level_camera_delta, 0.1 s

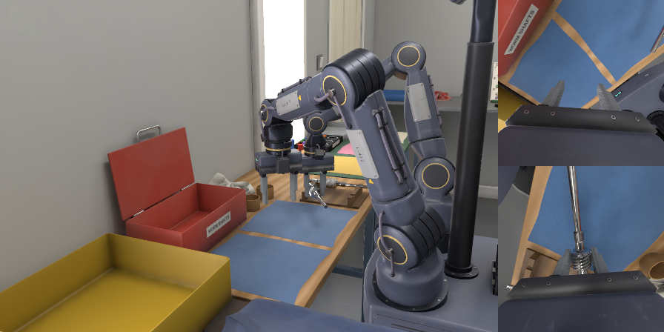R 187 490 1359, 0 100 0, -99 0 -11, 37. L 63 416 1124, 0 100 0, 97 0 23, 64. Camera 560, -1 28 96, 100 4 0

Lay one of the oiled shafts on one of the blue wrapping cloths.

R494503489500515501463 L514505496500513500495
